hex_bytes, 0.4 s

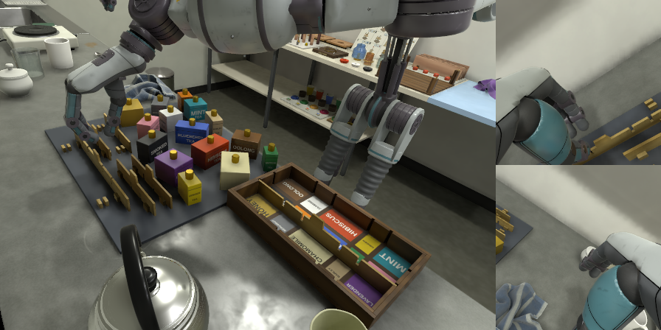R -342 177 1086, 0 100 0, -76 0 -64, 119, tips 21 -14 152, 30 130 154, 6 130 155. L -265 326 558, -6 100 -6, 76 8 64, 14, tips 21 -41 153, 33 -75 155, 9 -75 155. Base. Camera 1339, 6 56 82, 99 -10 0

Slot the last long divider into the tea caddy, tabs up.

80080080080080080000080080080080080080080080080089A7B794E800800800E3A800800800800800800800800800800800800
